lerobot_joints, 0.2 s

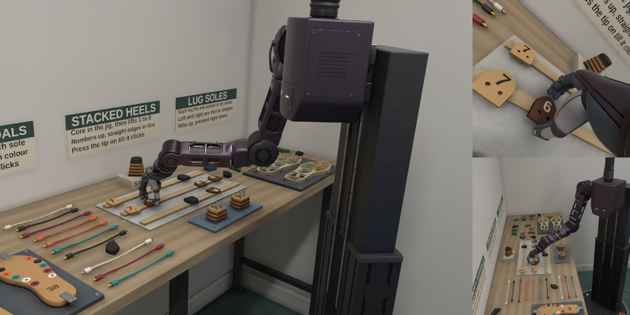R joints 5 12 4 84 -17 -66 54, 451 -329 26, 0 0 -100, 61 -79 0, 53, tips 13 6 104, 20 72 105, 5 72 106, -8 34 55, -18 33 50. Torso joints 870. Base. Camera 363 1028 601, -12 -95 -30, -99 11 5
{"j1.pos": 4.7, "j2.pos": 12.1, "j3.pos": 4.2, "j4.pos": 84.4, "j5.pos": -17.3, "j6.pos": -65.9, "j7.pos": 53.6, "grip.pos": 66, "thumb_x.pos": 12.5, "thumb_y.pos": 6.2, "thumb_z.pos": 104.5, "index_x.pos": 20.1, "index_y.pos": 72.1, "index_z.pos": 105.3, "middle_x.pos": 5.2, "middle_y.pos": 71.8, "middle_z.pos": 105.6, "ring_x.pos": -8.2, "ring_y.pos": 33.7, "ring_z.pos": 55.5, "little_x.pos": -18.1, "little_y.pos": 33.0, "little_z.pos": 50.0, "t1.pos": 870.2, "forward.pos": 0.0, "left.pos": 0.0, "turn_left.pos": 0.0}

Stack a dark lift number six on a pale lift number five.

{"j1.pos": 4.7, "j2.pos": 12.0, "j3.pos": 4.1, "j4.pos": 83.3, "j5.pos": -17.6, "j6.pos": -64.9, "j7.pos": 54.0, "grip.pos": 56, "thumb_x.pos": 12.5, "thumb_y.pos": 10.1, "thumb_z.pos": 104.5, "index_x.pos": 20.1, "index_y.pos": 67.2, "index_z.pos": 105.3, "middle_x.pos": 5.2, "middle_y.pos": 66.8, "middle_z.pos": 105.6, "ring_x.pos": -8.2, "ring_y.pos": 33.8, "ring_z.pos": 54.9, "little_x.pos": -17.9, "little_y.pos": 33.0, "little_z.pos": 50.0, "t1.pos": 870.2, "forward.pos": 0.0, "left.pos": 0.0, "turn_left.pos": 0.0}
